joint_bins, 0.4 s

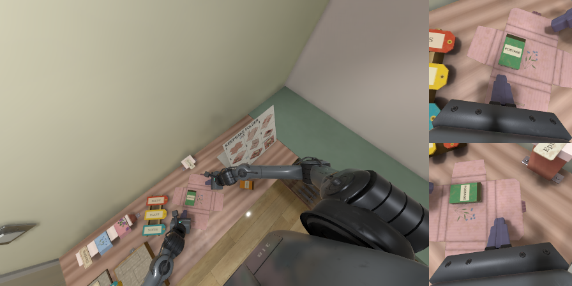R joints -1 37 -47 97 -20 -32 -151, 356 -116 35, 36 41 -84, 75 -66 0, 0. L joints 9 42 -73 102 0 -37 -141, 312 86 35, 41 -36 -84, -67 -75 0, 0. Torso joints 690. Base. Camera 207 -40 922, 33 -29 -90, -65 -76 0

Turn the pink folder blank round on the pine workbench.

129 123 126 116 133 135 121 0 128 123 126 116 131 135 126 1 128 128 128 128
